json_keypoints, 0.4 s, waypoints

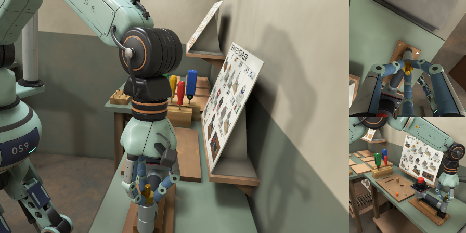R 592 -200 154, 4 -4 -100, -98 -22 -3, 18, tips 0 -17 147, 15 8 147, -15 9 146. Base. Camera 747 -571 466, -28 89 -37, 94 33 8
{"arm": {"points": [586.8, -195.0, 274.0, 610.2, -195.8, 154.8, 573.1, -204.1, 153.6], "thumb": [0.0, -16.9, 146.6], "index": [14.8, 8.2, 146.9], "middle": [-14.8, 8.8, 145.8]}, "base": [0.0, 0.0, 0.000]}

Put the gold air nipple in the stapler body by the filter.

{"arm": {"points": [585.3, -196.4, 273.4, 612.8, -186.6, 154.3, 570.1, -212.4, 152.8], "thumb": [0.0, -23.6, 146.3], "index": [20.8, 11.1, 146.7], "middle": [-20.5, 12.5, 146.0]}, "base": [-0.1, 0.0, 0.000]}
